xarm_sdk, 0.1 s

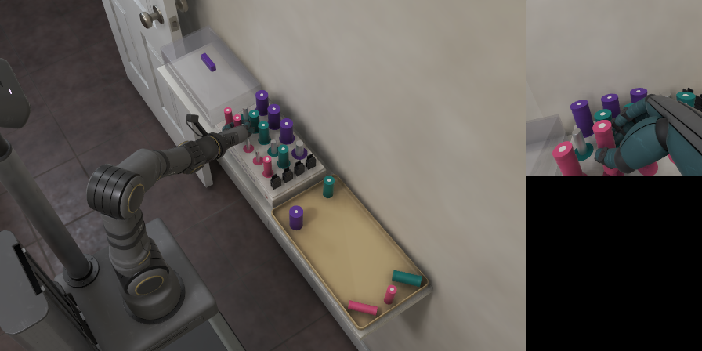R 457 231 103, 44 69 -57, 85 -52 4, 15, tips 13 25 105, 18 53 105, 3 52 105. Base. Camera 12 -651 1347, 28 48 -83, 83 -56 -4
arm.set_servo_cartesian([457.2, 231.1, 103.4, 176.0, -54.9, 62.1])
arm.set_gripper_position(156)
arm.move_thumb(12.8, 25.1, 104.7)
arm.move_index(17.8, 53.2, 105.2)
arm.move_middle(2.8, 51.9, 105.0)
base.move(0.0, 0.0, 0.0)

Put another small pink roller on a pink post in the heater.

arm.set_servo_cartesian([456.5, 230.9, 95.1, 175.9, -54.8, 62.2])
arm.set_gripper_position(0)
arm.move_thumb(13.2, 39.4, 100.6)
arm.move_index(17.0, 44.4, 102.3)
arm.move_middle(3.3, 46.5, 102.7)
base.move(0.1, 0.1, 0.0)
